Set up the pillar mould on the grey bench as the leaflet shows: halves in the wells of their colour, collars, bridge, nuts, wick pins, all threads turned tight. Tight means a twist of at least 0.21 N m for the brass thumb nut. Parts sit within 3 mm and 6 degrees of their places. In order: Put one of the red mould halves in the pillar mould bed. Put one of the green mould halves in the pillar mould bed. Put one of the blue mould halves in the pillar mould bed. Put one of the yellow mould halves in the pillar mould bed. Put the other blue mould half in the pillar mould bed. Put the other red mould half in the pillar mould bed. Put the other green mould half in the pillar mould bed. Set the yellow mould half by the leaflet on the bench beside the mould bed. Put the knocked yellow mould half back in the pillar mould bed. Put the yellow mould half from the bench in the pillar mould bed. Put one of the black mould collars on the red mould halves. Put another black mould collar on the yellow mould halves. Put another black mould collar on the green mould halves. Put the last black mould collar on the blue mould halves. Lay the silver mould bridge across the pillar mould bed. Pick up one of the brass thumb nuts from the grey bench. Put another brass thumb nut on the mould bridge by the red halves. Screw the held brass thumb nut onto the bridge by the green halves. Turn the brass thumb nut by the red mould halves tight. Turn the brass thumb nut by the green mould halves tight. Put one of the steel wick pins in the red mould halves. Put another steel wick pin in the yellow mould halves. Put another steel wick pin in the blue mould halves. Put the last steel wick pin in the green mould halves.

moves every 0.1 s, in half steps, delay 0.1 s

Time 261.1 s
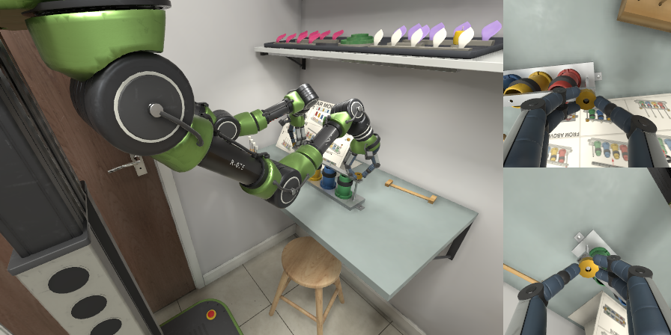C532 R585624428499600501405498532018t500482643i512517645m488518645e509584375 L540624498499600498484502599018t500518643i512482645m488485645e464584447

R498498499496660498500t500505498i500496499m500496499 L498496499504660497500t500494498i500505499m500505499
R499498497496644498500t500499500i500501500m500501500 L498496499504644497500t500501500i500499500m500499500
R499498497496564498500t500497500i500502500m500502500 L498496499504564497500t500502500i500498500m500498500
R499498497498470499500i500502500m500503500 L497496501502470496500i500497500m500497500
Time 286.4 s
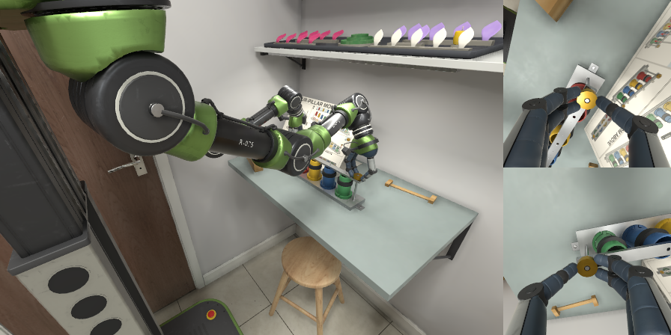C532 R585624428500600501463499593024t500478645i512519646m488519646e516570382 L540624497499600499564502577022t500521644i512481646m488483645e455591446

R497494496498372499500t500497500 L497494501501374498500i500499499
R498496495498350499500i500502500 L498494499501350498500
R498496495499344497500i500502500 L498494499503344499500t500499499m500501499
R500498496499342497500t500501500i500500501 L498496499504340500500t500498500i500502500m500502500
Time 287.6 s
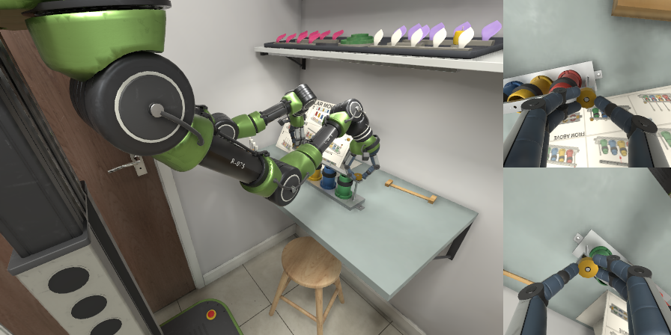C532 R585624428499600501405499532020t500481644i512516645m488519646e508586373 L540624498501600498484502599018t500519643i512482645m488485645e464583447

R498494499498662499500t500499501i500501500m500501500 L498498499503662499500t500499500i500501500m500500499
R499492497496610498500t500497501i500502500m500502500 L497496501504608497500t500501500i500499500m500499500
R499490497496516498500t500496500i500504500m500504500 L498496504504516497500t500501500i500497500m500497500
R497492496496428498500t500497500i500503500 L496496503504428497500t500500499
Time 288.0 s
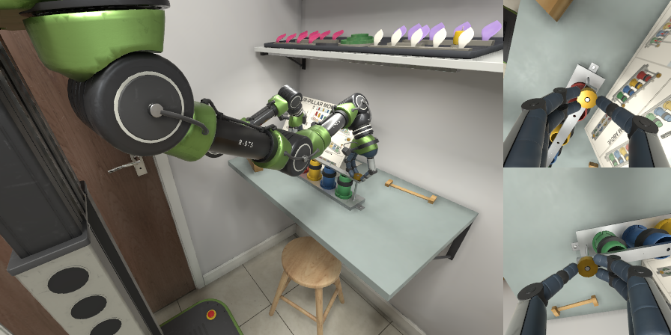C532 R585624428500600502460498592023t500479645i512518646m488519646e516570382 L540624497499600498562502579022t500521644i512482646m488484645e456591447

R497494496498372499500 L496496500501374498500
R497496496498350499500 L496494498503352499500t500500499
R498496495498344499500 L500494500503344499500
R499498497499342497500t500500501i500502501m500501501 L500496500504340500500t500498500i500501500m500504499
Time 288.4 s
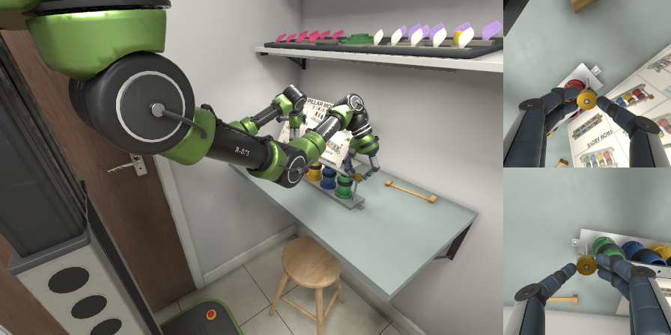C532 R584624429499600501420499560029t500476645i512521646m488523646e510581377 L540624498500600498516502599025t500522643i512480646m488480646e460587446

R499500497499342497500 L500498500504340502500
R501500498502368496500 L496498500504366502500
R501498498502414496500 L493496501504414502500
Ri500501500 Lt500498499m500501500
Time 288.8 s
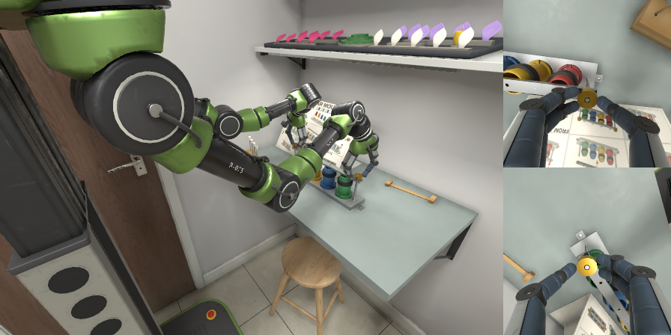C532 R585624429499600499404499473030t500476646i512522647m488524646e506591367 L540624498501600499431501572023t500522643i512480646m488483645e473570451

Lt500498499
Li500501499
L496498500500498500500
Lt500498500
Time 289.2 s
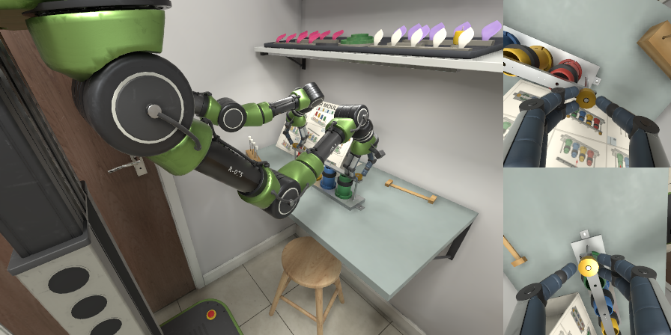C532 R585624428500600500407500462031t500476646i512523647m488524647e506592366 L540624498500600500423500564023t500521643i512480646m488482645e473569451

hold
Lm500503499
hold
Li500502499
hold
Li500503499m500504498
hold
Lt500499499
L496496500i500503500m500504499
Lm500505499
hold
R496498498501508498500t500505500i500496500m500496500 L496496500500508500500t500499501m500502500
R497500496500548500500i500495500m500495500 L496498498500548500500t500487496i500512496m500511496
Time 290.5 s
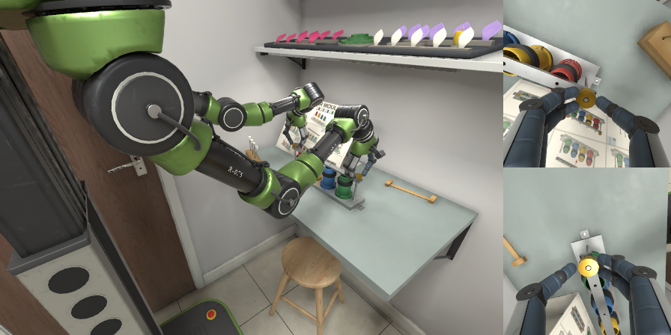C532 R585624428500600500407500463031t500476646i512523647m488524647e506592366 L540624498500600500423500564023t500521643i512480646m488482645e473569451

R497500496500596500500t500502500i500499500m500498500 L498500499500596500500t500476490i500521492m500520492
R496500498500632500500t500507498i500495499m500495499 L496500498500634500500t500473486i500525489m500523490
R498498499499650497500t500511496i500493498m500493498 L496500500500652500500i500524490
R499498497499656497500 L496500500502658501500t500476489m500520492
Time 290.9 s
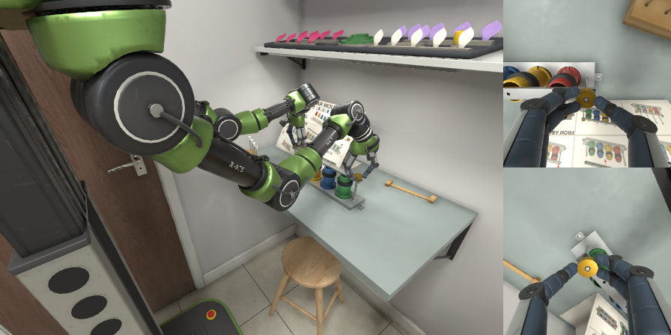C532 R585624428499600501401499512023t500479646i512519646m488519646e506589370 L540624498501600499464501593018t500518642i512481645m488484645e468577448

R497496496499660497500t500508498i500495499m500496499 L496500498503660499500t500482493i500518494m500515495
R497496496498660499500t500502500i500499500m500499500 L496498498503660499500t500494498i500506498m500505498
R497494496496644498500t500498500i500501500m500501500 L496498498501644498500t500501500i500499500m500499500
R497492496496562500500t500497500i500503500m500503500 L496496500501562498500t500501500i500498500m500498500
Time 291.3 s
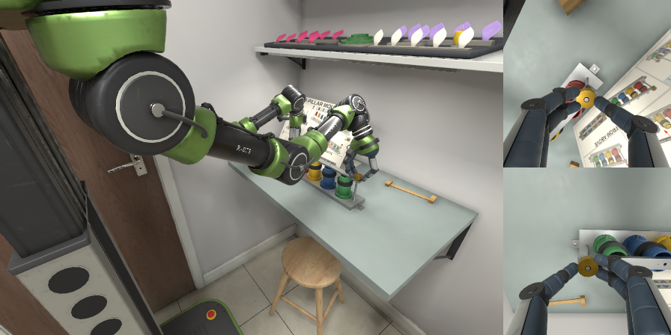C532 R585624428500600502453499588023t500479646i512519647m488519646e515572381 L540624498499600499556502583020t500520643i512481646m488484645e456591446

R497492496496468500500t500496500i500504500m500504500 L495494502502468496500t500501500i500498500
R497494496497394501500t500496500i500504500m500505500 L496496500501394498500
R496494495500358500500m500503500 L496496500501358498500
R497496496499346497500i500502500m500502500 L498496499503346499500t500499499m500501499
